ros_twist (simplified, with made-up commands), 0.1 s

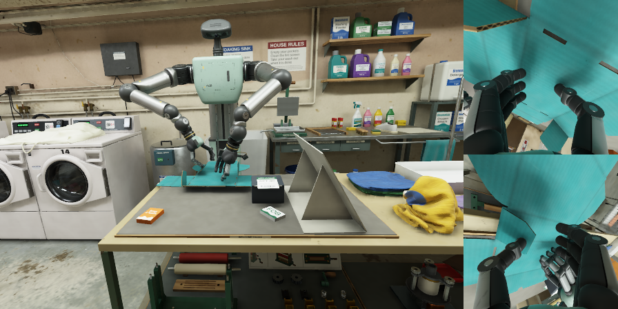R 392 -60 897, 4 49 -87, -43 79 43, 49, tips 0 -34 145, 23 33 146, 0 33 146, -23 33 146. L 499 31 860, -20 -38 -90, 93 22 -30, 48, tips 0 32 144, 23 -33 146, 0 -33 146, -23 -33 147. Base. Camera 1567 146 1222, -97 -6 -24, -5 100 -4

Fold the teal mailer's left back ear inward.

right_twist: {linear: {x: 0.047, y: -0.136, z: 0.152}, angular: {x: -0.15, y: -0.19, z: 0.30}}
right_gripper: {position: 0.050}
right_thumb: {thumb_x: 0.000, thumb_y: 0.000, thumb_z: 0.000}
right_index: {index_x: 0.000, index_y: 0.000, index_z: 0.000}
right_middle: {middle_x: 0.000, middle_y: 0.000, middle_z: 0.000}
right_ring: {ring_x: 0.000, ring_y: 0.000, ring_z: 0.000}
left_twist: {linear: {x: 0.000, y: 0.000, z: 0.000}, angular: {x: 0.00, y: 0.00, z: 0.00}}
left_gripper: {position: 0.073}
left_thumb: {thumb_x: 0.000, thumb_y: 0.000, thumb_z: 0.000}
left_index: {index_x: 0.000, index_y: 0.000, index_z: 0.000}
left_middle: {middle_x: 0.000, middle_y: 0.000, middle_z: 0.000}
left_ring: {ring_x: 0.000, ring_y: 0.000, ring_z: 0.000}
cmd_vel: {linear: {x: 0.000, y: 0.000}, angular: {z: 0.00}}
